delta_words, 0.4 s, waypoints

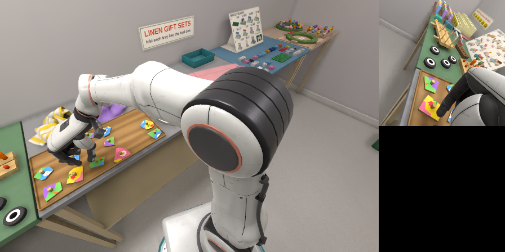R -384 507 298, -5 100 -1, -93 -5 -37, 7, tips 21 46 176, 22 87 178, 9 62 105, -14 57 94, -30 55 84. Base. Camera 583, 0 74 68, 100 0 0

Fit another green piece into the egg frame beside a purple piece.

R left 93 down 8 near 76 ccw 3 tipleft 1 close 1t500500500i500500500m500500500r500500500l500500499 B500500500
